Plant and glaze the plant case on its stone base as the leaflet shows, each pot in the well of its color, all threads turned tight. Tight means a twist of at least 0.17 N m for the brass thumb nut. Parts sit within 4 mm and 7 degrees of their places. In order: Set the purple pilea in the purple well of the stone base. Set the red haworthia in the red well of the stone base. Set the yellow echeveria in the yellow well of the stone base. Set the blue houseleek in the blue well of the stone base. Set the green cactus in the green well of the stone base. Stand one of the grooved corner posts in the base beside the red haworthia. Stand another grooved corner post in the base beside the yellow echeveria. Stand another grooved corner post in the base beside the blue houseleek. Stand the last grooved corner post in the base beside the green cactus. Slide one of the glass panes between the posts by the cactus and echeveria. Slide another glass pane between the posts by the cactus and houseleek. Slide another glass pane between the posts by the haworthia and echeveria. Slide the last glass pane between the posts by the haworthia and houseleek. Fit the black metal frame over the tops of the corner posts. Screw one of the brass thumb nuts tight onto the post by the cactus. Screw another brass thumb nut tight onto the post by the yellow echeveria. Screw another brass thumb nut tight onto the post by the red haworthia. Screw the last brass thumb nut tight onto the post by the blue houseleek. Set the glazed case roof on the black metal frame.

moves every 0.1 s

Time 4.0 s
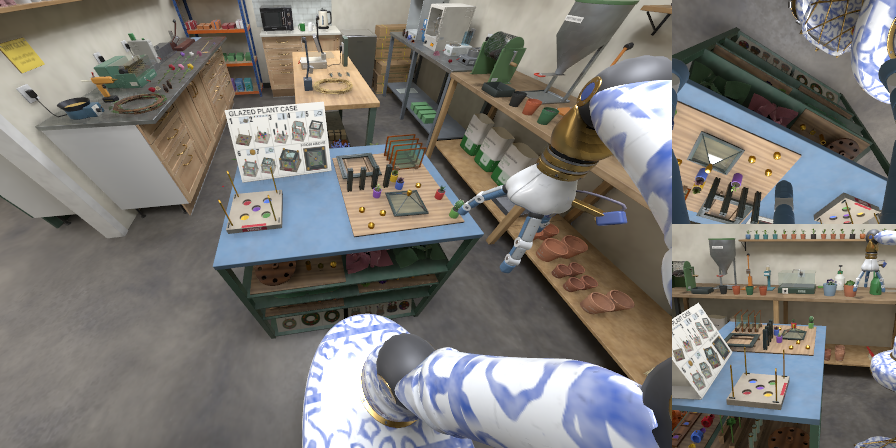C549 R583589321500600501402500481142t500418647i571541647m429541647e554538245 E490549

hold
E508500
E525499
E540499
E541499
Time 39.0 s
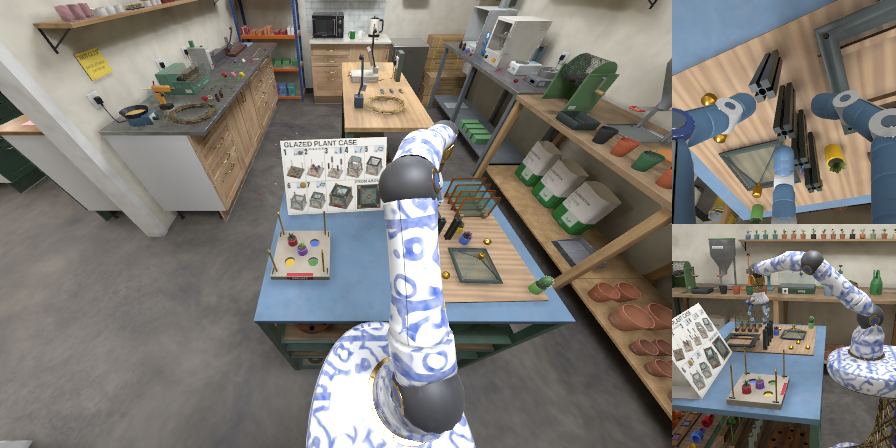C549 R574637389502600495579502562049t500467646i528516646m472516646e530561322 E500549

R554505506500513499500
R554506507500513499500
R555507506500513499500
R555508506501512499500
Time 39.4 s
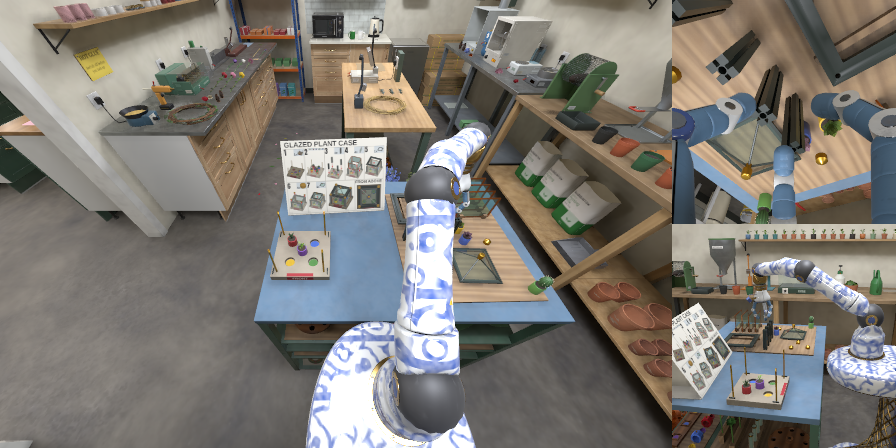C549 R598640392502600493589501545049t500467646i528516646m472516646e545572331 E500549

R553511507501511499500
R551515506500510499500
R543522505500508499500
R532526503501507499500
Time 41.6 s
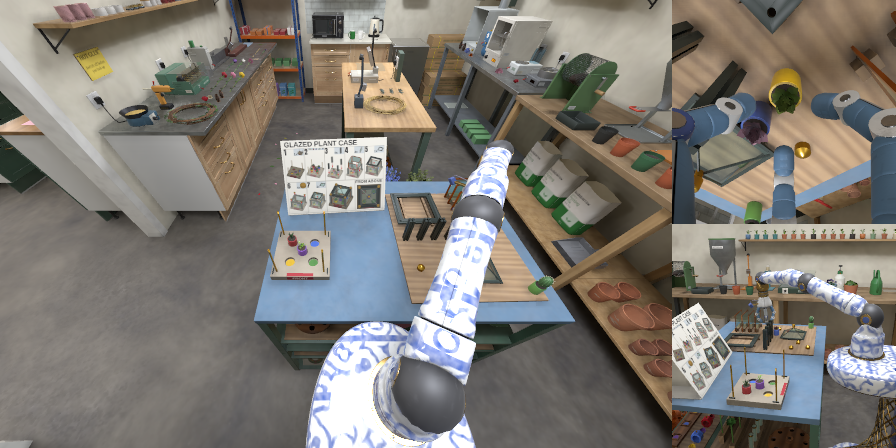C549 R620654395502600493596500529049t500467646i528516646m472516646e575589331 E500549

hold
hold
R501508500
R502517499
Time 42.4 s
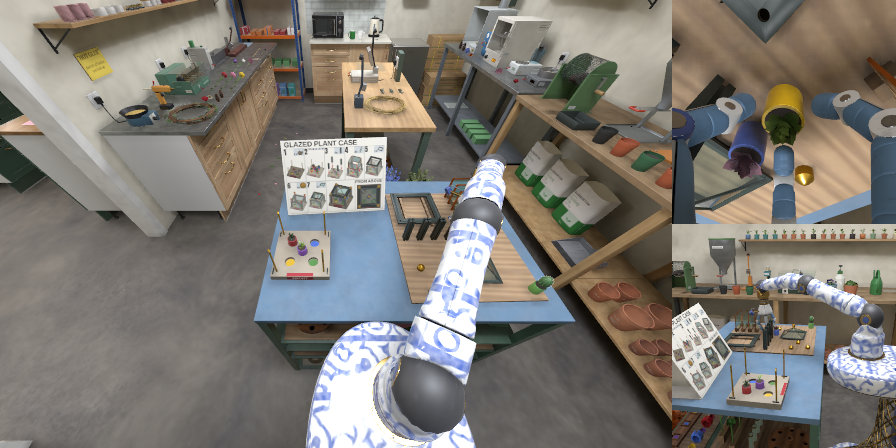C549 R621666395502600493596500529049t500467646i528516646m472516646e576592331 E500549

R500507500
R500502500
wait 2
Rt500502500i498499500m502499500
Rt500505500i497498500m504498500
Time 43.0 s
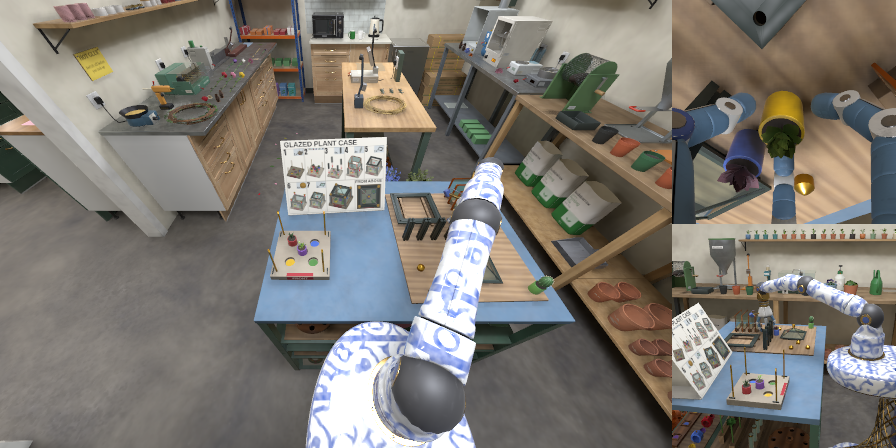C549 R621668395502600493596500529048t500468646i527516646m472516646e576592332 E500549

hold
Rt500505500i497498500m504498500
Rt500505500i497498500m504498500
Ri497498500m504498500
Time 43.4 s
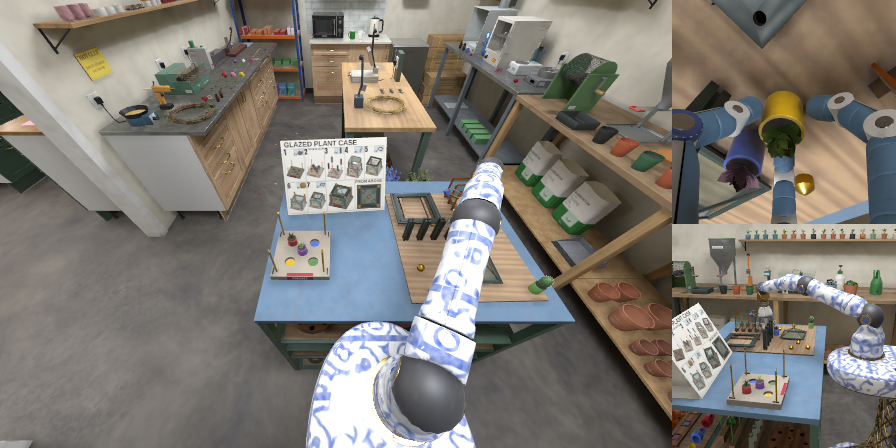C549 R621668395502600493596500529039t500473646i524514646m476514646e576592332 E500549

Rt500505500i497498500m504498500
Rt500505500i497498500m504498500
Rt500500501i497498500m501499500
Rt500499500i496498501m499500500
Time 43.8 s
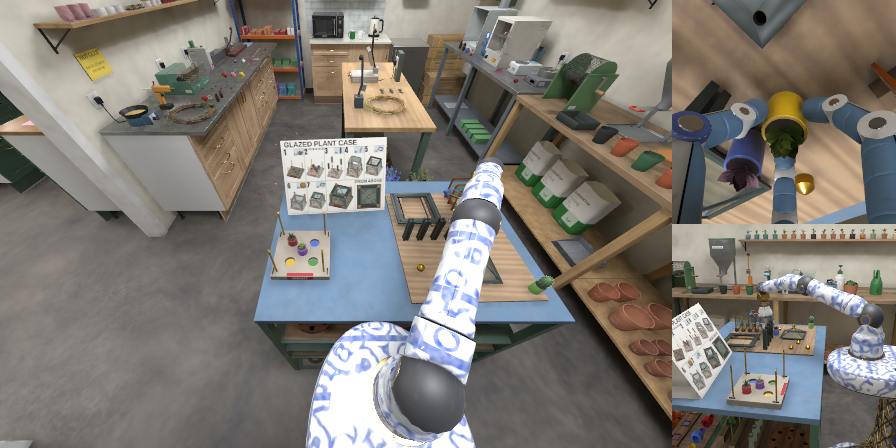C549 R621668395502600493596500529032t500477647i521512646m479513647e576592332 E500549

Rt500504498i497498499m504496498
Rt500509496i492496496m509494496
R500499499m510494496
R500493500
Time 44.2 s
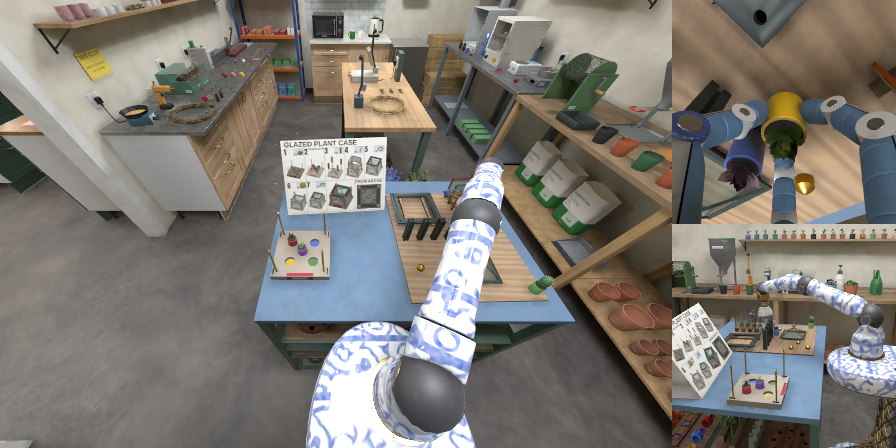C549 R621668395502600493596500529029t500478646i520511646m480512646e576592332 E500549

R500485500t500507498i493496497
R499473500500497500500
R498462499500494500500
R493454498500491500500
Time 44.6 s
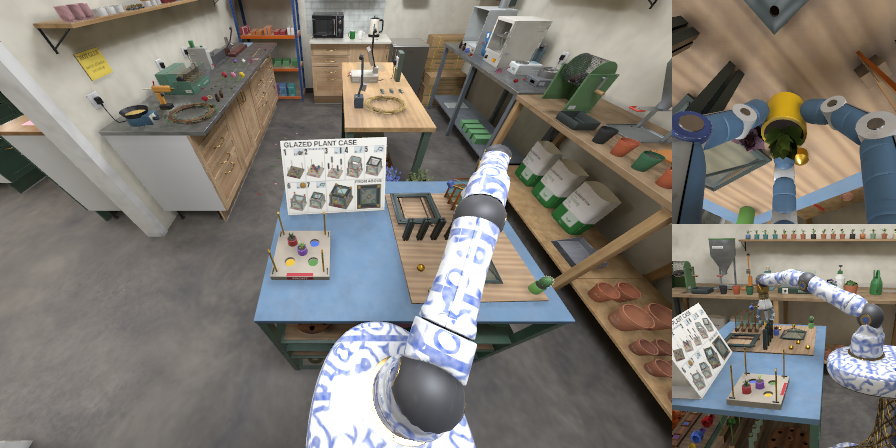C549 R620655395503600494594500535029t500479647i520511646m480512646e575588330 E500549

R487450497500489501500t500508496i491495496m511494495
R478451495500487501500t500509496i490494495m512493494
R470456493500486501500m513493494
R461465490501485501500
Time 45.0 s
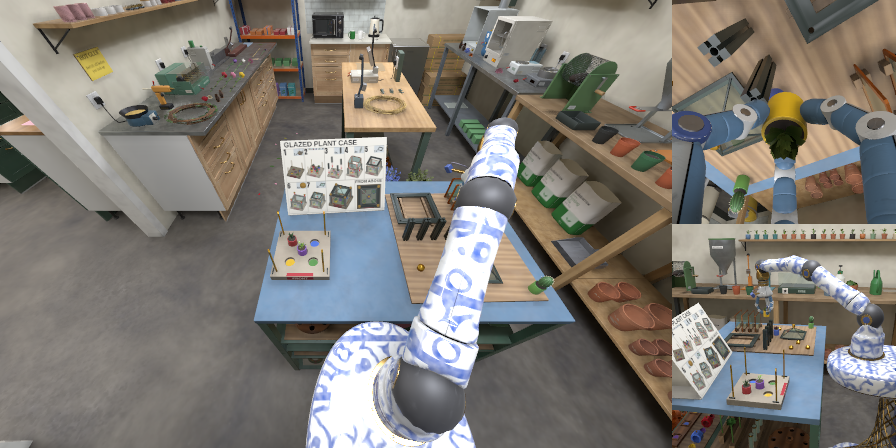C549 R610635392503600495585500553029t500479646i520511646m480512646e569574326 E500549

R454475489501484501500i489494495
R449484487500483501500
R447492487500483501500
R447499487500482501500
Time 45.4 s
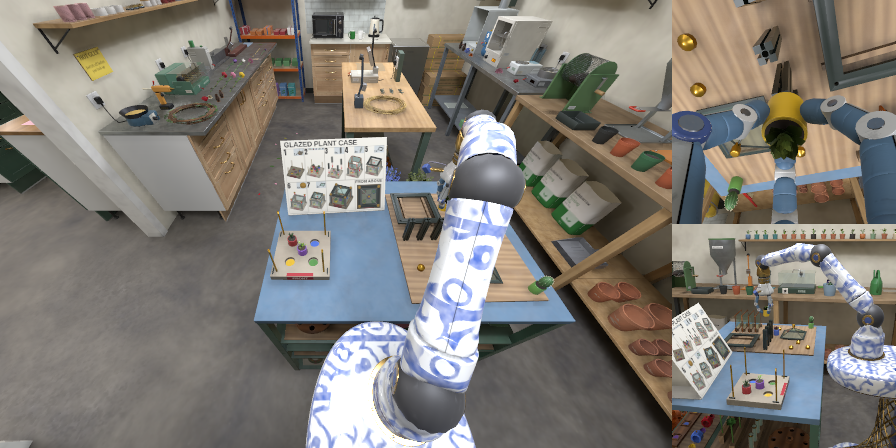C549 R588629387503600497569500572029t500479646i520511646m480512646e556556316 E500549

R447503487500482501500
R447504487500481500500
R447505488500481500500
R447505488500481501500
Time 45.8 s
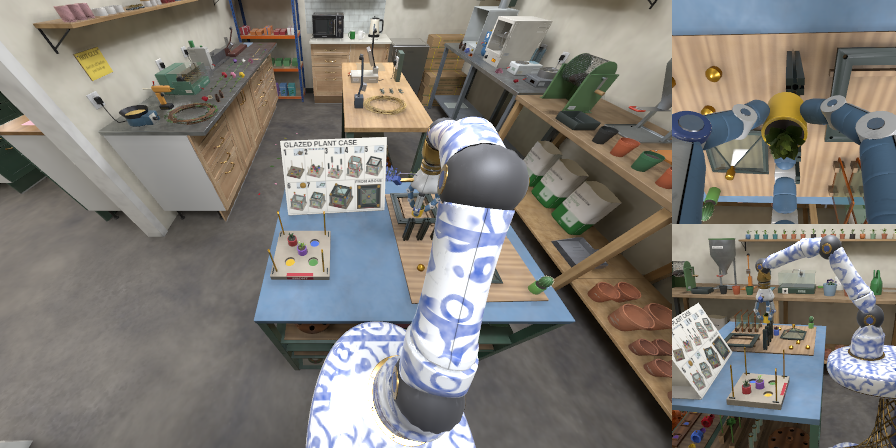C549 R565632381504600499546499589029t500479646i520511646m480513646e546547307 E500549

R447505488500481501500
R447505487500480501500
R447505487500480500500
R448504487500480500500
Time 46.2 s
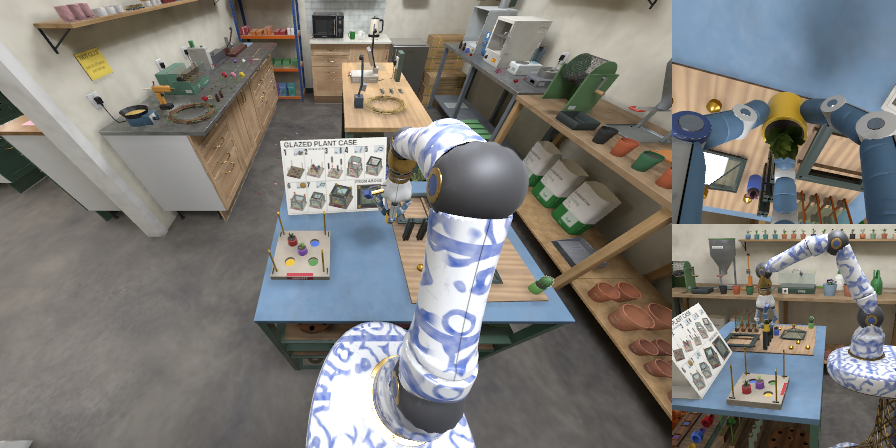C549 R545634376504600500521499598029t500479646i520511646m480513646e539542300 E500549

R448505488500481500500t500508497i491496496m511493495
R447505487500481500500t500509497i490495496m512493495
R447505487500481500500t500506498i493497498m509495497
R447505487500481500500m509495496
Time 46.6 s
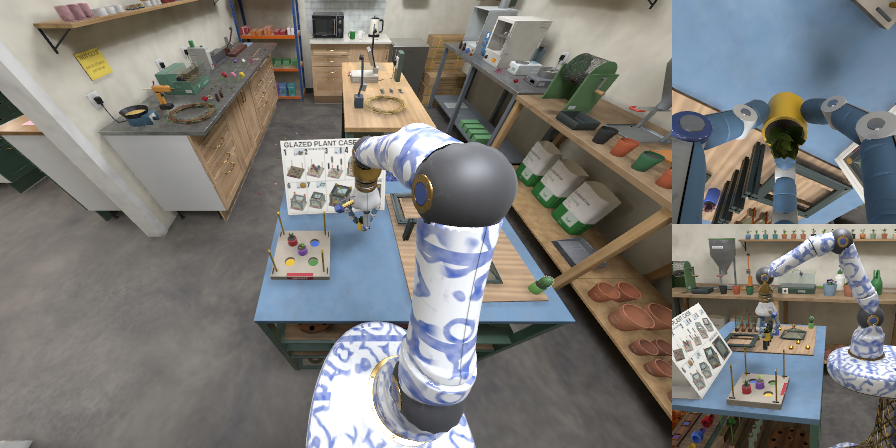C549 R519636370505600502489499599029t500479646i520512646m480513646e534541296 E500549

R448505488500481501500i493496497
R448505488500481500500m509494496
R448505488501482500500t500507497i491495496m510493496
R447505488501483500500t500506497i492497497m509494496
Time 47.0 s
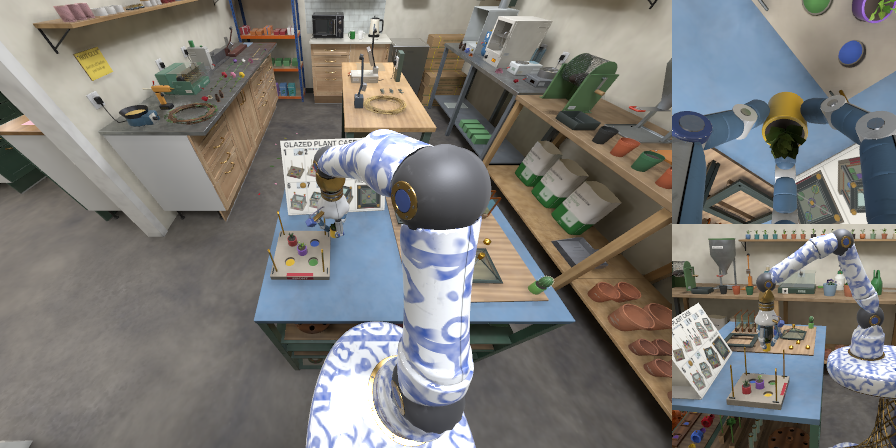C549 R496639364504600504462498592029t500479646i520511646m481513646e528541296 E500549

R447507487500484500500
R448509487500484500500
R449512488500485500500t500507498i492496497
R450517489500486500500
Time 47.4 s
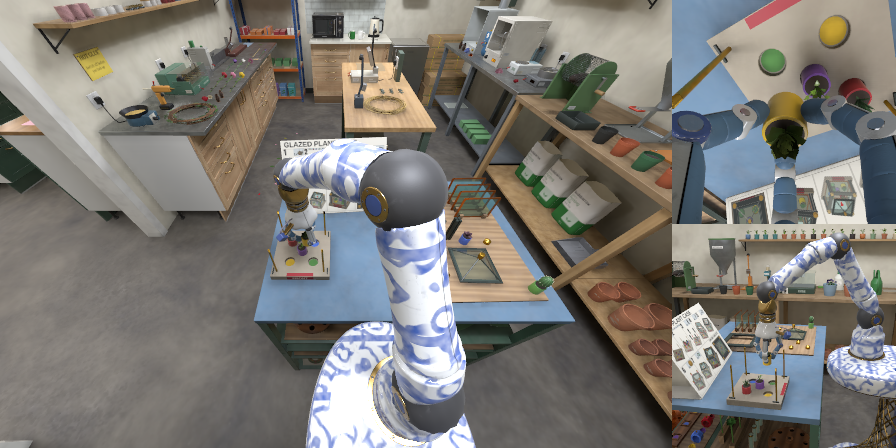C549 R473644359505600505442499581029t500479646i520512646m480513646e519544299 E500549

R454522490501487500500
R464528491501489500500
R475531493500491500500t500508497i491495496m511493495
R487526497500494500500t500509496i489495495m512493494
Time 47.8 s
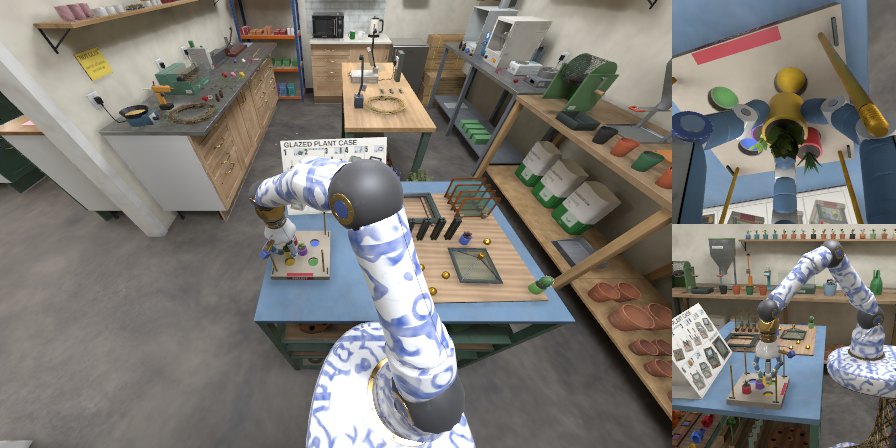C549 R459656355505600506430499571029t500479647i520512646m480513646e510551305 E500549

R495518499500496500500i489494495m513492494
R500509500
Rt500506497i493497497m509494496
hold
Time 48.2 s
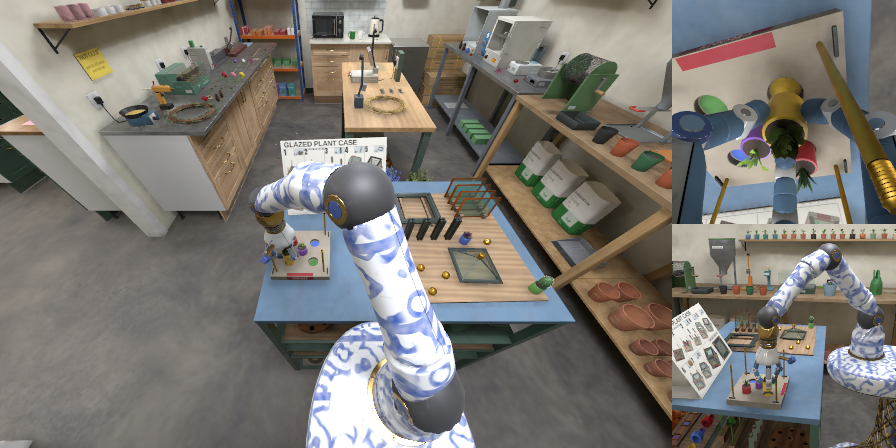C549 R459660355505600506428499569029t500479646i520512646m481513646e508553306 E500549

hold
Rm509495496
hold
R500502499
R501504499
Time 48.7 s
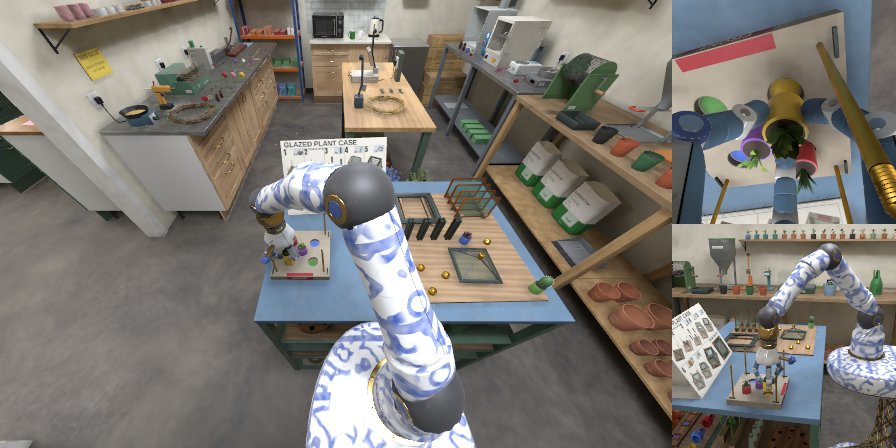C549 R459660355505600506428499569029t500479646i520512646m481513646e508553307 E500549

R501506499499500500500
R501506500
R500505500
R500505500
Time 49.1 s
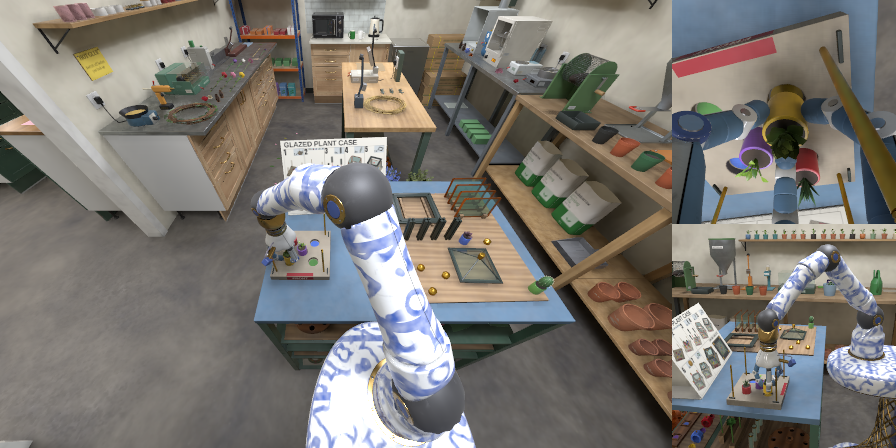C549 R459663355505600505428500569029t500479646i520512646m481513646e508554308 E500549

R500505499
R500505500
R500505500
R500505500
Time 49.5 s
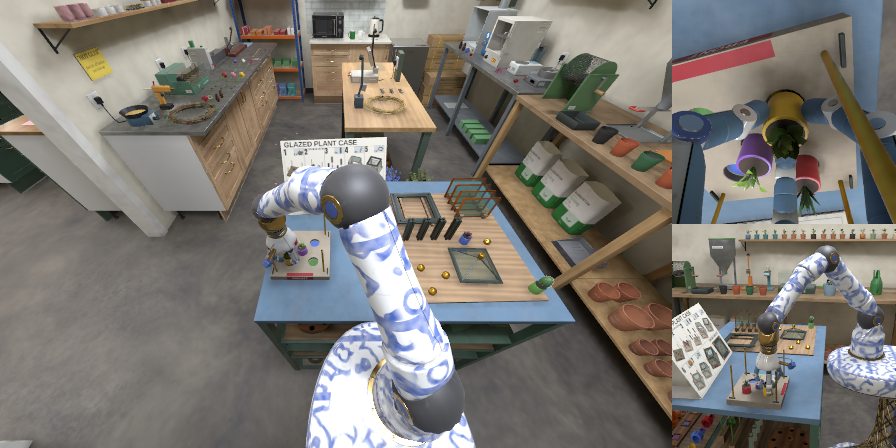C549 R459665355505600505428500569029t500479646i520512646m481513646e507555308 E500549

R500505499
R500505500
R500505500
Rt501506498i491497497m508494496
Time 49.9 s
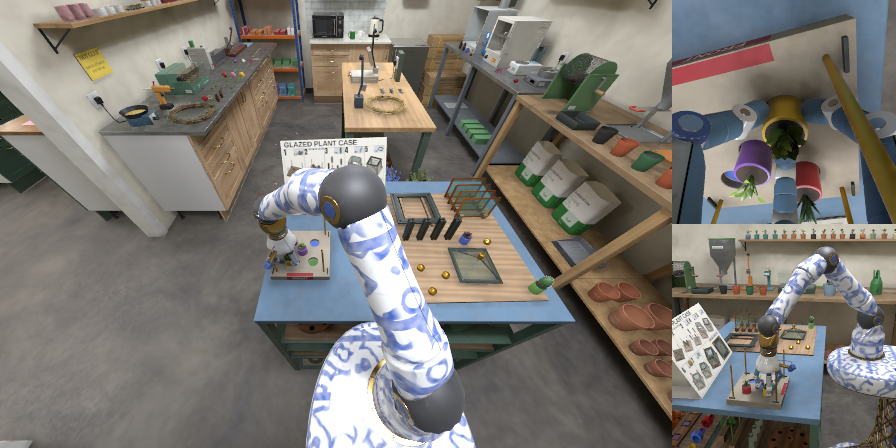C549 R459667355505600505428500569029t500479646i520512646m481513646e506556309 E500549

hold
R500500500t501507497i490496496m511493495
Rt501507497
Rt501507497
Rt501507497
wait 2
Rt500504499i495498498m506496498
R500499500t500500501i499500500m501500500
Rt500499500i501500500m499500500
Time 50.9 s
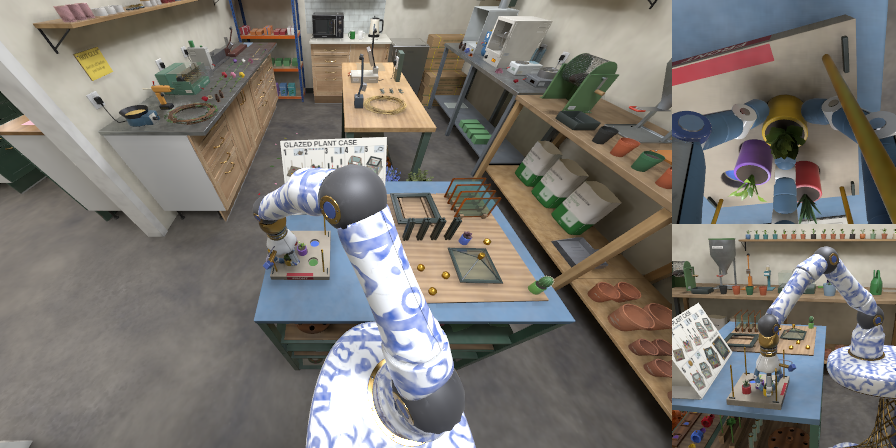C549 R459667355505600505428500569031t500478647i520512646m480513646e506556309 E500549

R501497500t500498500i501501500m499501500
R501489500t500498499i502501499m498501499
R501479500t500497500i502502500m498501500
R503466501t500492500i506504500m494503500
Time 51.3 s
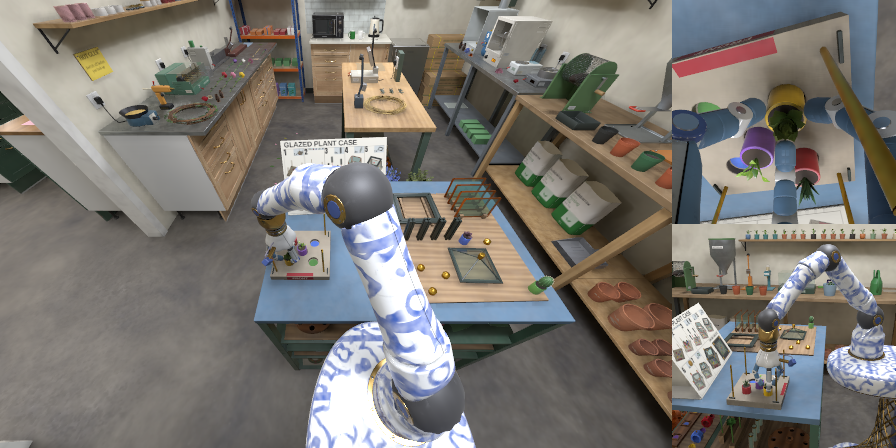C549 R459660355505600505428500569036t500475646i523514646m477514646e508554307 E500549

R509455501499499500500t500492500
R519453502499498500500
R528456504500498500500
R538465506500498500500m499500500
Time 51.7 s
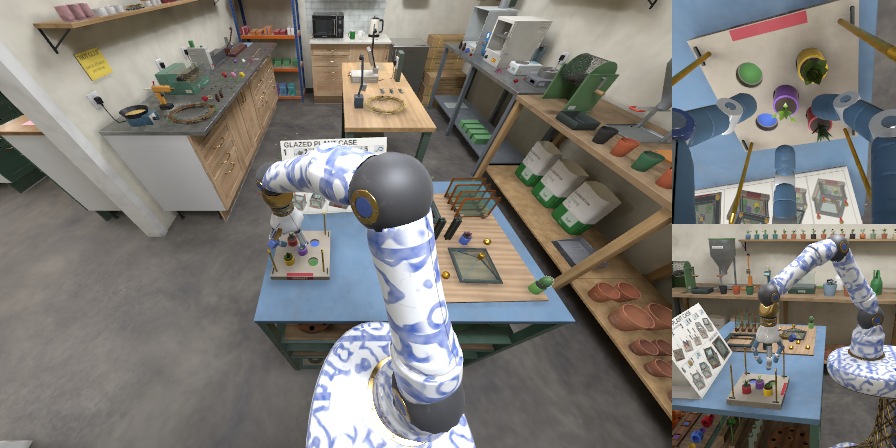C549 R468641356504600505426499567048t500468646i527517646m473517646e516546300 E500549

R546474507499498500500
R551482508499498499500
R552489508500498499500i501500500
R553496508500498499500m499500500
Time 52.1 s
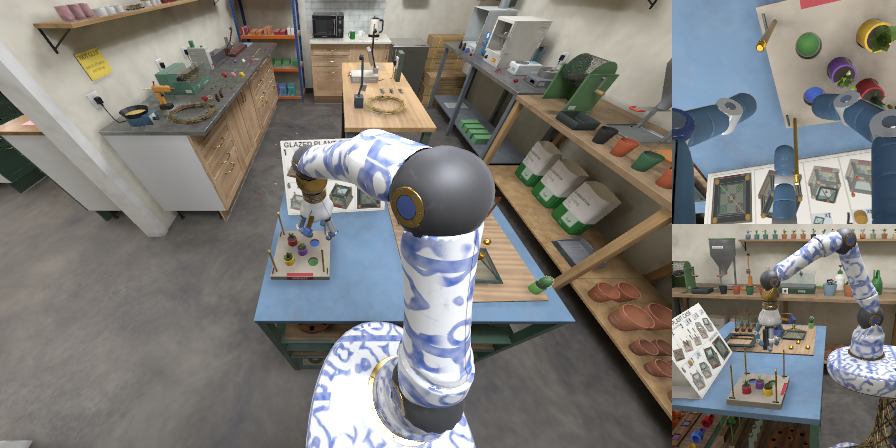C549 R490634360504600505424499565049t500468646i528517646m473517646e527540293 E500549

R554499508500498500500
R554500508499497500500
R554501508499497499500
R554501508500497499500
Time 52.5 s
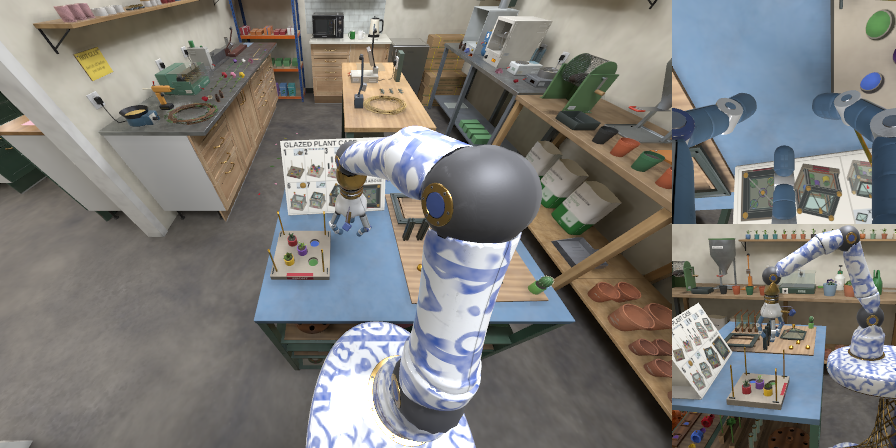C549 R514634364503600505421500562049t500468646i528517646m472517646e534538290 E500549

R554501508
R555501508500498499500
R554501508500497499500
R554501508500497500500
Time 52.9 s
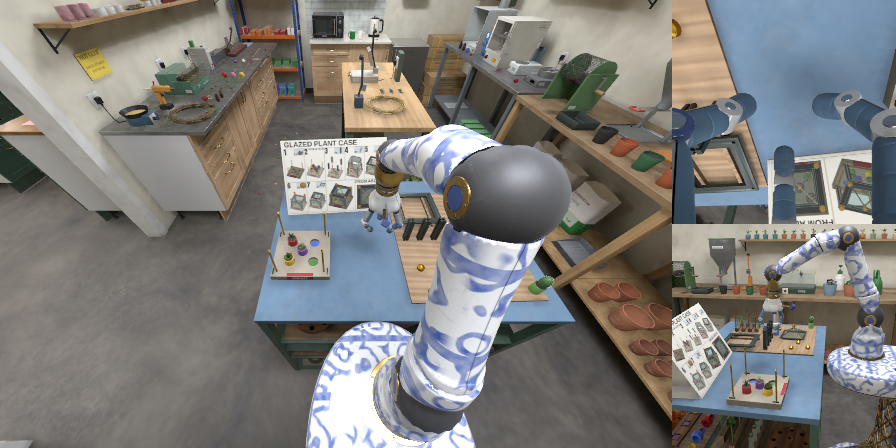C549 R537635367504600505419500559049t500468646i528517646m472517646e540538290 E500549

R554501508500497500500
R554502508
R553501509500498499500
R553501508500497499500
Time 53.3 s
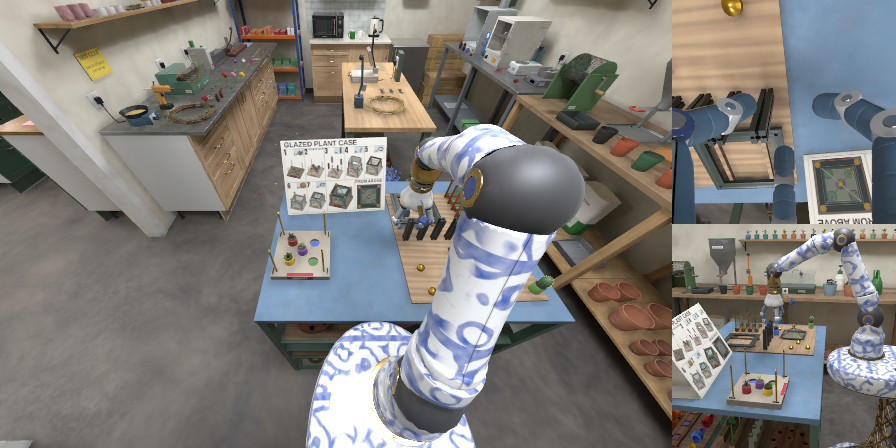C549 R561636371503600505417500556049t500468646i528517646m472517646e547540293 E500549

R554501508501497500500
R554501508501497500500
R554501508
R554502508500498499500
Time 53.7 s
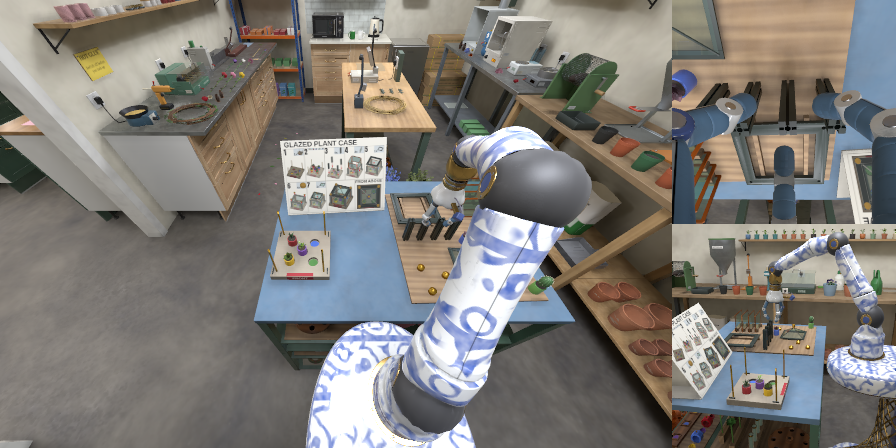C549 R584636375503600505415500552049t500468646i528517646m472517646e555544299 E500549

R554503508500498499500
R554505509501498499500
R553508508501498500500
R551514508501498500500
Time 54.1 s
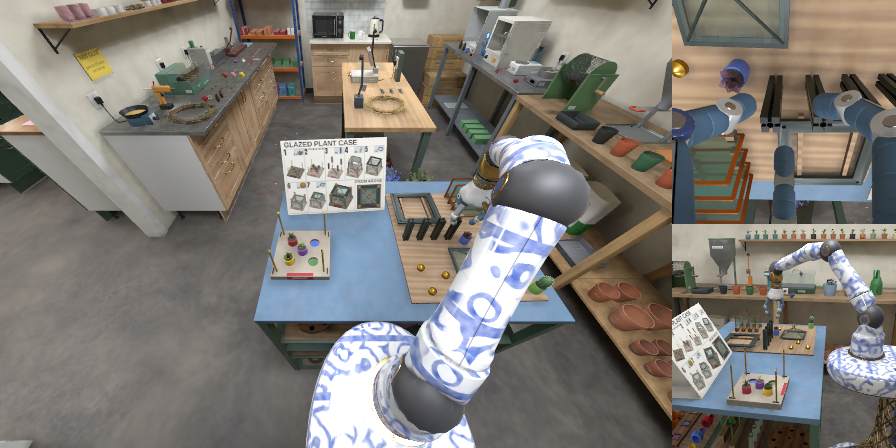C549 R608639379503600506413499549049t500468646i528517646m472517646e567552306 E500549

R548520507500498499500
R538526506
R526530504501499499500
R513526502
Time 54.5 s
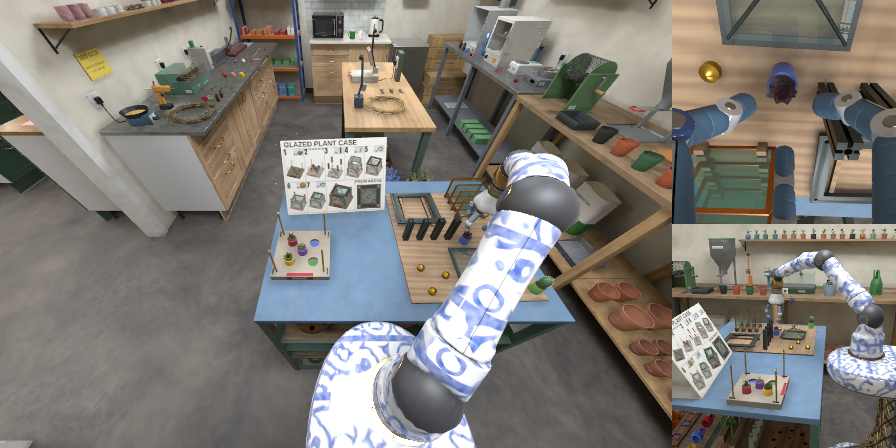C549 R622649381503600505412500547049t500468646i528517646m472517646e577563312 E500549

R504518501
R499509501
hold
hold
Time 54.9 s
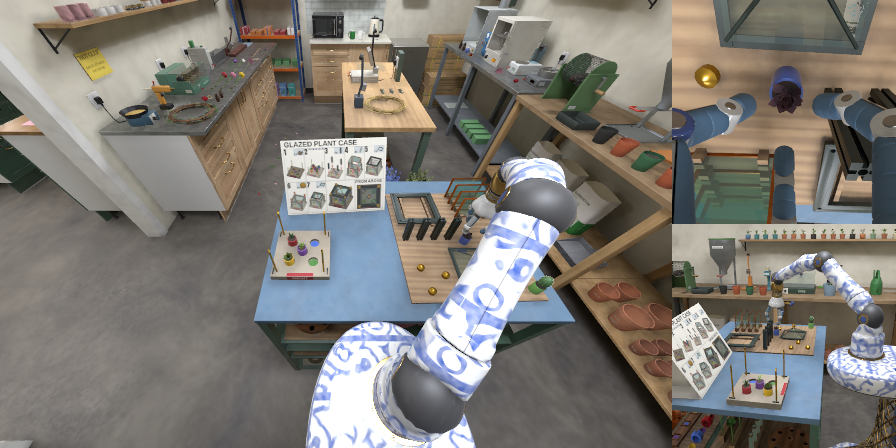C549 R623654381504600506412500547049t500468646i528517646m472517646e578564313 E500549

hold
hold
R500508499
R500517499
R500525500
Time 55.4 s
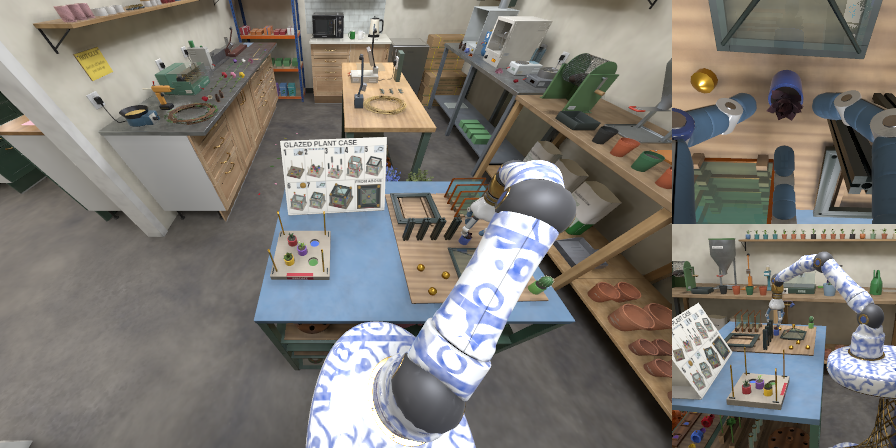C549 R623658381504600506412500547049t500468646i528517646m472517646e579565313 E500549

R499528500
R499523500
R500516500
R500508500
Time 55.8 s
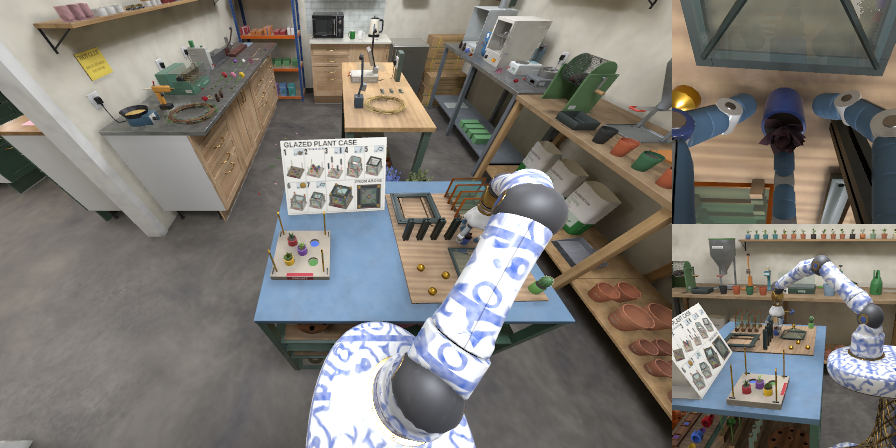C549 R622667381503600506412500547049t500468646i528517646m472517646e580569316 E500549

hold
hold
hold
Rt500504500i497498500m504498500
hold
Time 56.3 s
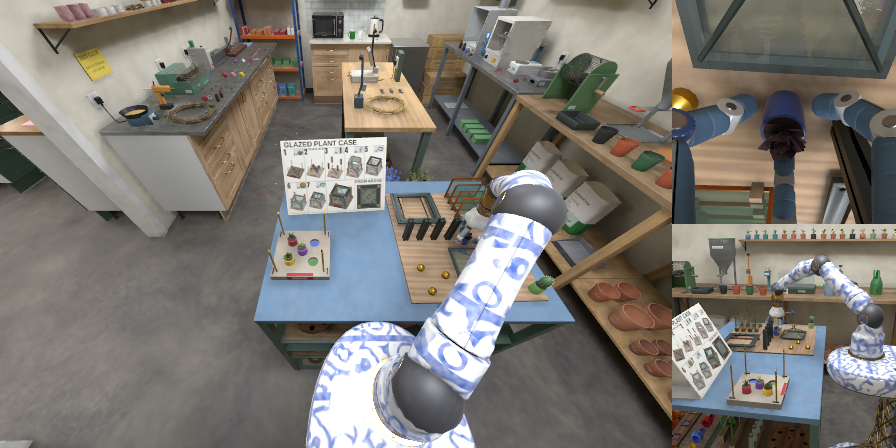C549 R623668381504600506412500547046t500470646i527516646m473516646e580569316 E500549

Rt500504500m504498500
Rt500504500i497498500m504497500
Rt500504500i497498500m504497500
Rt500504500m504497500
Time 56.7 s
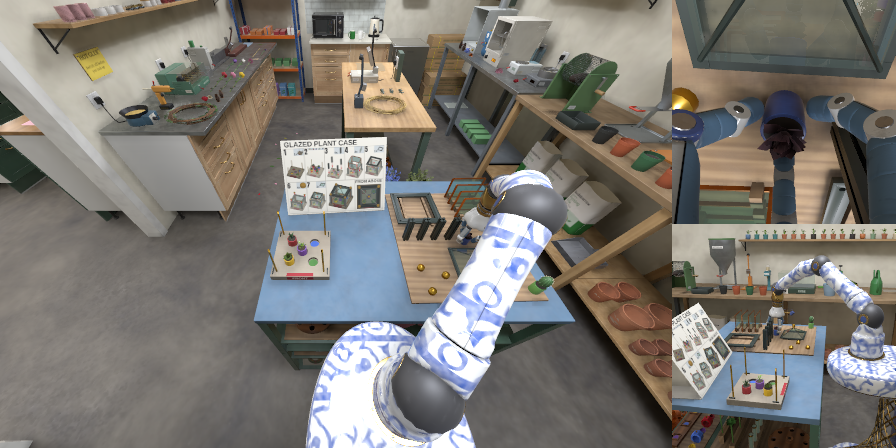C549 R623668381504600506412500547038t500474646i524514646m477513646e580569316 E500549

Rt500504500i497498500m504498500
Rt500504500i497498500m504498500
Rt500502500m504498500
Rt500499500i497498501m499500500
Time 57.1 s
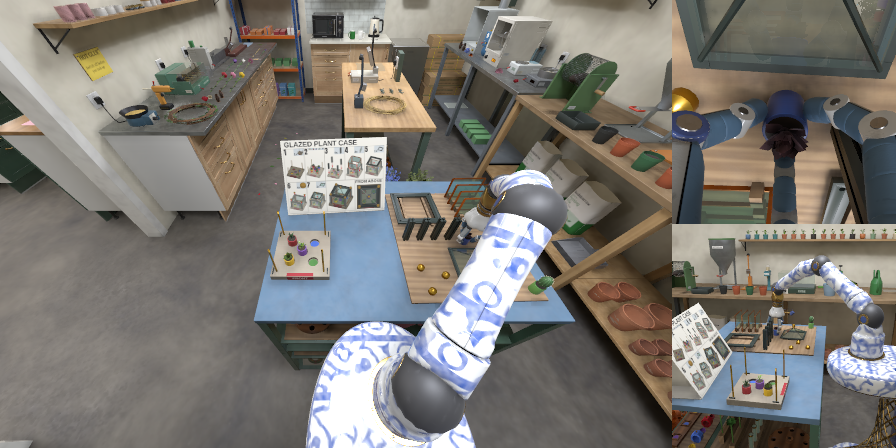C549 R623668381504600506412500547031t500477647i522512646m480512647e580569316 E500549

Rt500503499i497498499m504497498
Rt500507497i492496496m509494495
Rt500508497
Ri493496497
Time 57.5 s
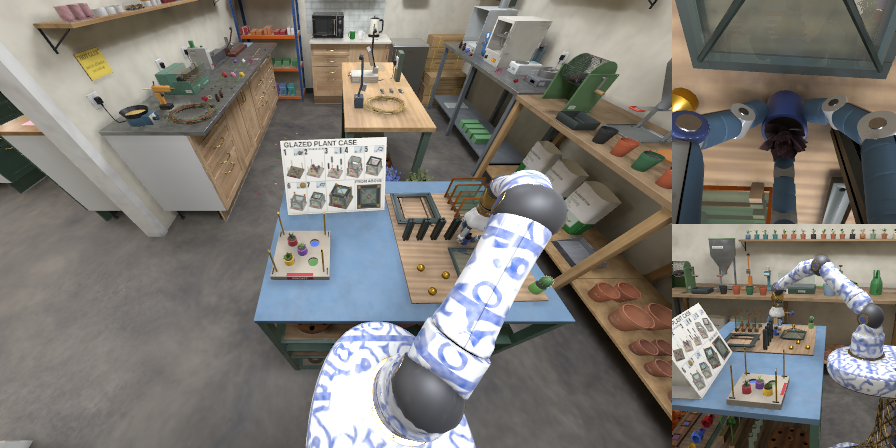C549 R623668381504600506412500547029t500478646i520512646m481511646e580569316 E500549

R500496500m508495497
R500490500
R500480500500499500500
R499468500500498500500
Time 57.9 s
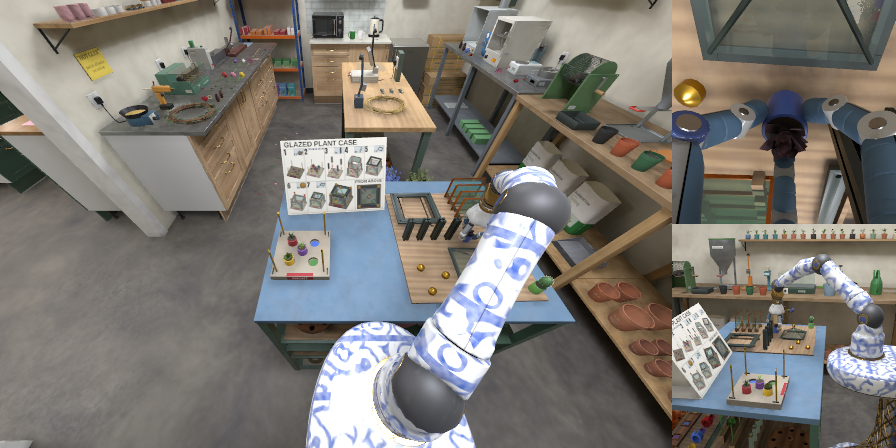C549 R622662381504600506411500547029t500478646i521512646m481511646e580567315 E500549

R496457499500496500500
R491451499500494500500
R484450499499493500500t500508497i491495496m510494496
R476452500499493501500t500509497i490494496m511493495
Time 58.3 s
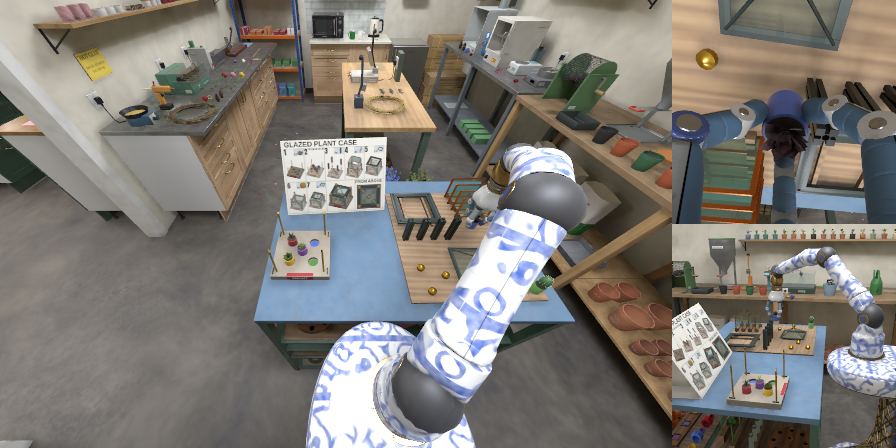C549 R619644381503600506408501540029t500478646i521512646m481511646e575559310 E500549

R468458500499492501500i489494495
R460466499500492500500
R453475498500491500500t500509496
R449483498499491501500
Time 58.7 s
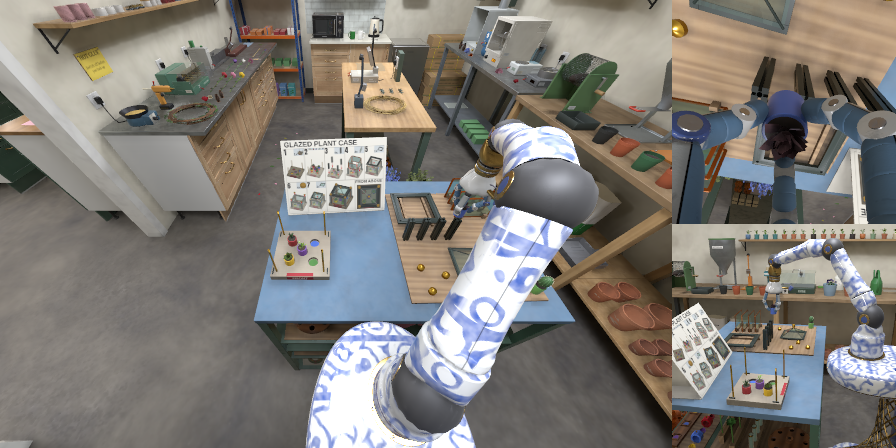C549 R599628380502600507404500527029t500478646i520512646m481511646e566550304 E500549

R448491498499491501500
R447497499499490500500
R446499498500490500500
R445500499500490501500t500507497i491495496m509493495
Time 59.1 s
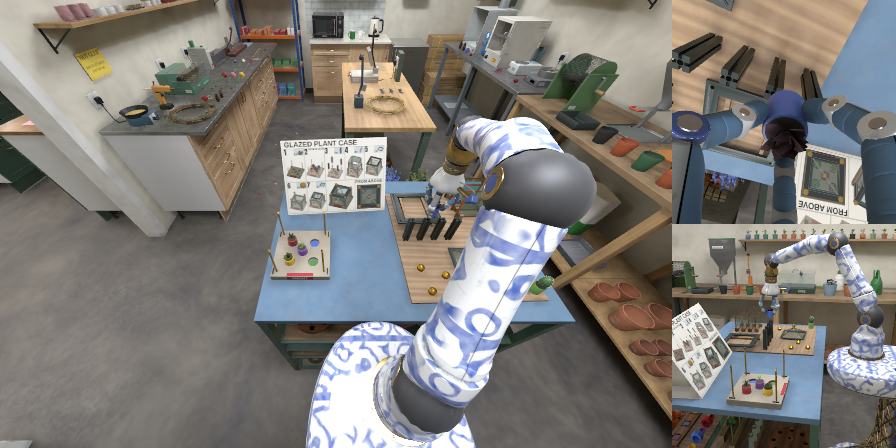C549 R576627379501600507401501512029t500478646i520512646m481511646e557544299 E500549

R446501498500490501500t500508497i490494496m511493495
R446501499500489501500t500509496i489494495
R446501498499489501500t500508497i491495496m510493496
R446501498499490500500t500507497i492495496m508494496
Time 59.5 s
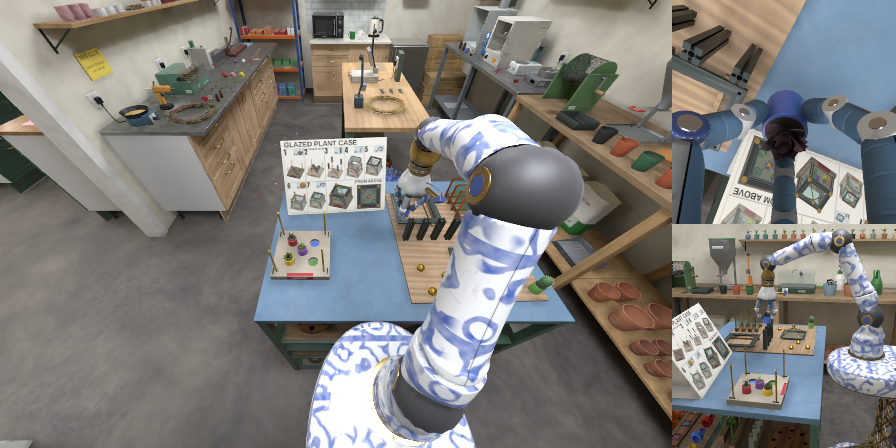C549 R552627378500600506400500497029t500478646i520512646m481511646e550541296 E500549

R446501499500490500500t500506498i492496497
R446501499500489501500i493496497m507495497
R446501499500490501500
R447501498500490501500
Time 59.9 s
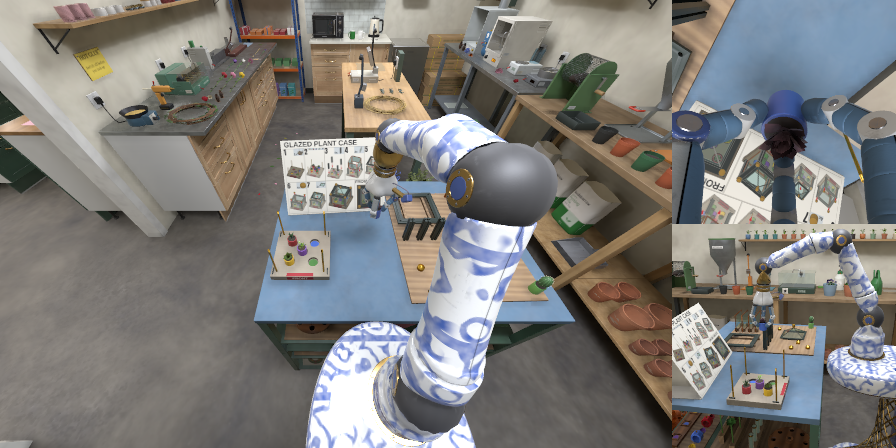C549 R532628378499600506401500483029t500478646i520512646m481511646e544541297 E500549

R446501498501490501500
R447502499501490500500
R446504499500490500500
R447508499500491501500
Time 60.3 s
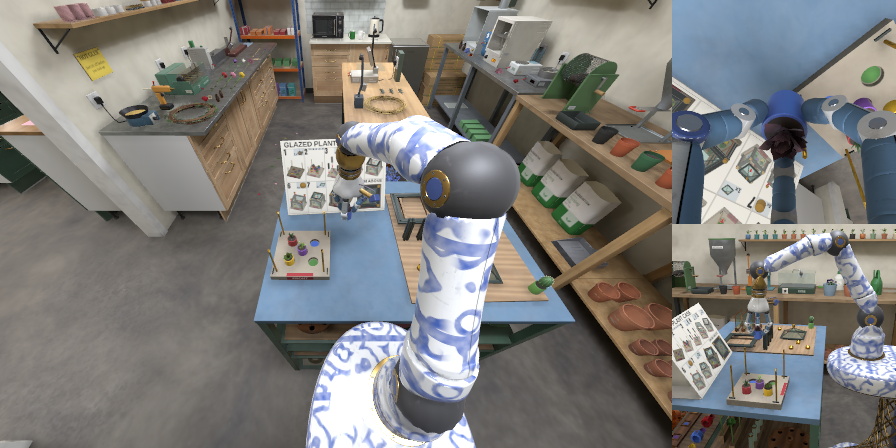C549 R505629376498600506406500467029t500478646i520512646m481511646e537542300 E500549

R449514499500492501500
R452520498501492501500t500507497m508495496
R457529499501492501500t500508497i492495497m510494496
R464537499501492501500t500509496i490494496m511493495
